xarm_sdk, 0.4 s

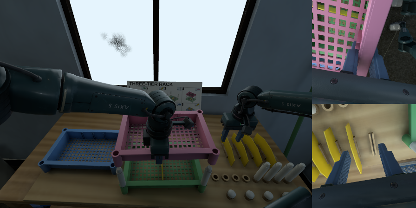R 381 -471 180, 1 1 -100, 39 92 1, 50. L 374 -146 237, 0 0 -100, -94 35 0, 18. Base. Head -22 37. Camera 110 -32 665, 75 -29 -60, -37 -93 0
right.set_servo_cartesian([380.5, -470.8, 179.7, 179.4, 0.1, 156.9])
right.set_gripper_position(383)
left.set_servo_cartesian([374.0, -146.2, 237.3, -179.7, -0.1, -110.7])
left.set_gripper_position(141)
base.move(0.0, 0.0, 0.0)
head.move(-21.5, 36.7)

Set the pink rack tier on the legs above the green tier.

right.set_servo_cartesian([380.4, -470.9, 179.6, 179.5, 0.2, 156.9])
left.set_servo_cartesian([372.1, -144.0, 229.3, -179.2, 0.2, -110.7])
left.set_gripper_position(3)
base.move(-0.1, -0.1, 0.0)
